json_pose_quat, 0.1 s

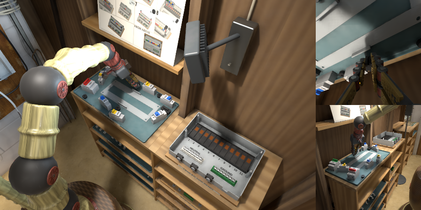R 671 171 57, 35 -21 -91, 53 85 1, 13. Base. Camera 65 -386 919, 51 35 -79, 55 -84 -1
{"arm": {"position": [0.671, 0.171, 0.057], "rotation": [0.200, 0.270, 0.940, -0.053], "gripper": 0.013}, "base": [0.000, 0.000, 0.000]}

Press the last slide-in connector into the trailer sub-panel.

{"arm": {"position": [0.635, 0.155, 0.079], "rotation": [0.183, 0.318, 0.929, -0.051], "gripper": 0.000}}
